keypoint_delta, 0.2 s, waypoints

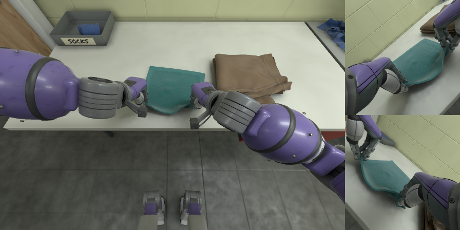R 82 412 264, -4 98 17, -24 -18 96, 0, tips 15 39 126, 22 52 126, 5 51 125, -13 47 122. L -103 402 269, 2 100 9, -21 9 -97, 0, tips 15 -36 126, 22 -52 126, 4 -50 127, -13 -47 122. Base. Head 0 62. Camera 1252, 0 88 47, 100 0 0

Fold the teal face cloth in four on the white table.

R500500500t506544475i496472486m500487494r500500500 L500499501t502472488i497516494m501509495r500499500 B500500500
